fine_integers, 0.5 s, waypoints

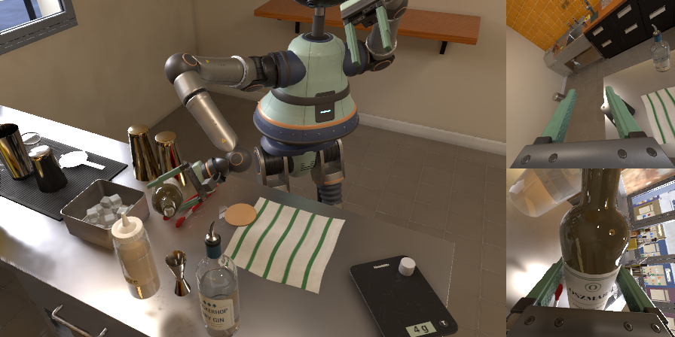R 386 -590 145, -13 -90 -42, -48 -31 82, 76. L 549 -147 530, 84 -27 -47, -52 -65 -56, 52. Camera 1181 -593 821, -75 24 -61, 32 95 -2
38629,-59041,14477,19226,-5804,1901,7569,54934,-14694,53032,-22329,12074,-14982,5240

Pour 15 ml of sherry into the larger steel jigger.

38062,-58943,11909,19109,-3733,-1144,6588,54878,-14586,53075,-22332,12075,-14990,5240
